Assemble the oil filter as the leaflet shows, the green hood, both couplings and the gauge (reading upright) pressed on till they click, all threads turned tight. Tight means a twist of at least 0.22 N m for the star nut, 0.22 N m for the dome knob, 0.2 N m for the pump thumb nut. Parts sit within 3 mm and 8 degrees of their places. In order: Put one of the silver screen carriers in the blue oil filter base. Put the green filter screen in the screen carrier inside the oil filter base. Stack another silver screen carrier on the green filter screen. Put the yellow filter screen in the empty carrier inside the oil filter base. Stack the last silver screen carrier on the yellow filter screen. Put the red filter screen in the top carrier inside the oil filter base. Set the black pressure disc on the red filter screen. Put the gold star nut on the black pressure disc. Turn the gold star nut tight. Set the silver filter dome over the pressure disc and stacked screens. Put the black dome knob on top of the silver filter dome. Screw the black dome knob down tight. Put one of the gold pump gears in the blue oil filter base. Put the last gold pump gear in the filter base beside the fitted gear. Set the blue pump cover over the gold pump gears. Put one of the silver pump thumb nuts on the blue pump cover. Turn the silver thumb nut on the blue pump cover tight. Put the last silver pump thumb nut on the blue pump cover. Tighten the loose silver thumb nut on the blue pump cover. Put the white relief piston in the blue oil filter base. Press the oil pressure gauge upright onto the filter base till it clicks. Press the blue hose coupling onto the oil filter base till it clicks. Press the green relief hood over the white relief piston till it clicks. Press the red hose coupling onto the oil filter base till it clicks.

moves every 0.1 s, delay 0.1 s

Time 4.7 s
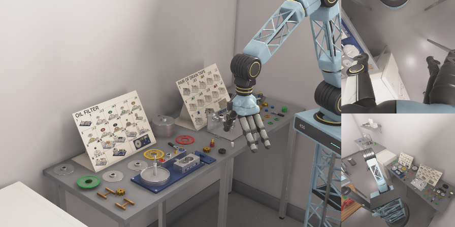C524 R569707652500600500547500412152t500407676i530625657m500590678r470625657e646584720

B500500528
B500500522
R500500501 B500500515
B500500509
R499500501 B501500504
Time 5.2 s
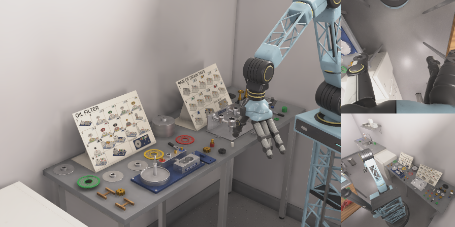C524 R577706642500600500554500416152t500407676i530625657m500590678r470625657e649584715

B507500500
B516500499
B525500499
B534500500
B543500500
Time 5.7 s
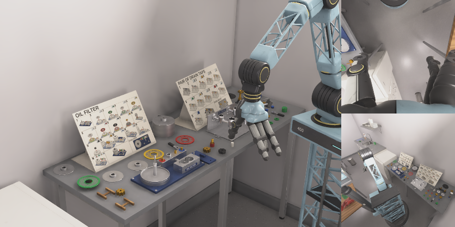C524 R571706637500600500554500416152t500407676i530625657m500590678r470625657e644584712

B551500500
B558500499
B564500499
B568500500
B571500500
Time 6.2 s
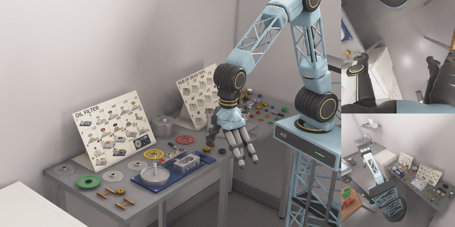C524 R547706622500600500554500416152t500407676i530625657m500590678r470625657e622584698

B573500500
B574500500
B574500500
B572500500
B568500500
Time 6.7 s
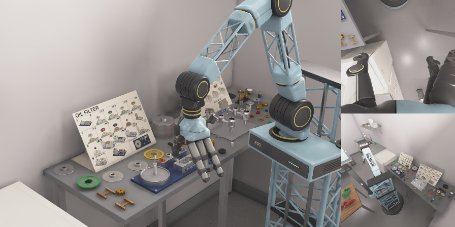C524 R516706602500600500554500416152t500407676i530625657m500590678r470625657e591584677

B563500500
B558500499
B551500499
B543500500
B535500500
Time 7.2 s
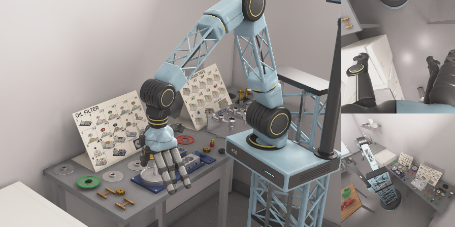C524 R490707585500600500554500416152t500407676i530625657m500590678r470625657e564584660

B526500500
B516500500
hold
hold
hold
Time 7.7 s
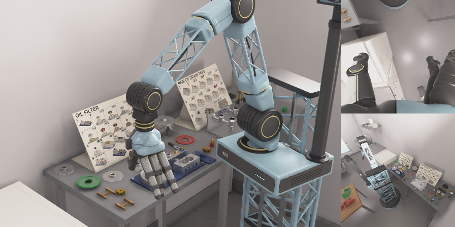C524 R483706580500600500554500416152t500407676i530625657m500590678r470625657e554584654

hold
R499499500
R500492500t500504500m500496500
R499486502t500507500m500493500
R494489509t500510500m500490500
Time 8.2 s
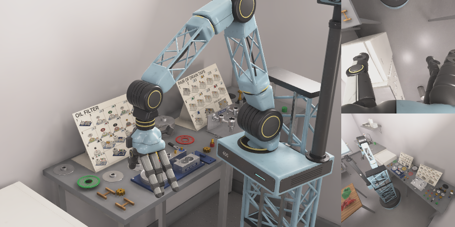C524 R483704580500600500554500416152t500409676i530625657m500588678r470625657e555584654

R487496518t500511499m500490499
R476503531500503500500t500510499m500490499
R468507542500505500500t500508500m500490500
R462511549500507500500t500506500m500489500
R459514550500508500500t500506500m500489500
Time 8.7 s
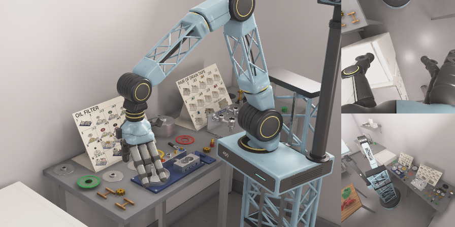C524 R472704595500600500550500413125t500424676i530625657m500572678r470625657e554583658

R457516550500509500500t500507500m500488500
R456517548500510500500t500507500m500488500
R455518547501511501500t500508499m500488500
R454520546501511501500t500508499m500488500
R454521544500511500500t500509499m500488497
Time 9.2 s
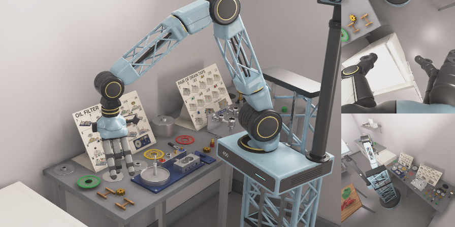C524 R450713620500600500534500406098t500433676i530625657m500555678r470625657e543587661

R453521543500512500500t500509500m500488492
R452523542500512501500t500509500m500488487
R452524541501512501500t500510500m500489485
R453524540500512501500t500510500m500496492
R453524540500512501500t500510497m500496495
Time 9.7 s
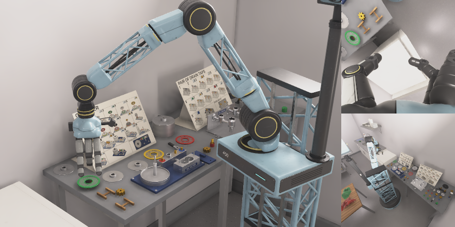C524 R425725641501600500514500401067t500445676i530625657m500535663r470625657e524596664

R453525541500513501500t500511492m500498498
R454526541500513501500t500511487
R455526542500512501500t500511485
R456526543501512501500t500508493m500497499
R458526545501512502500t500507499i500497502m500488495r500497502
